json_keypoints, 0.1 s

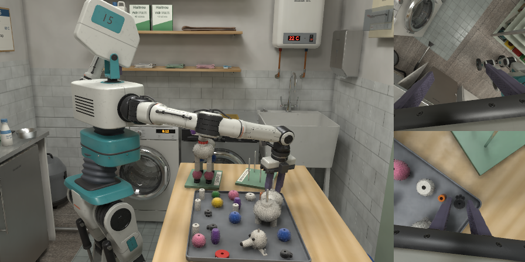R 401 -624 26, 6 16 -99, 95 -32 0, 37. L 350 476 437, 0 0 -100, 0 -100 0, 128. Base. Camera -689 -1346 621, 66 71 -25, 73 -68 1
{"right": {"points": [394.5, -643.1, 144.1, 374.1, -614.4, 25.8, 428.4, -632.9, 25.9]}, "left": {"points": [350.1, 476.2, 557.2, 350.1, 402.3, 437.1, 350.1, 550.3, 437.3]}, "base": [0.0, 0.0, 0.000]}

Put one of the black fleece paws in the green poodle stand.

{"right": {"points": [394.2, -642.9, 140.1, 374.1, -614.3, 21.7, 428.4, -632.9, 21.9]}, "left": {"points": [349.9, 476.3, 557.2, 350.0, 402.4, 437.1, 350.0, 550.4, 437.2]}, "base": [-0.2, 0.0, 0.000]}
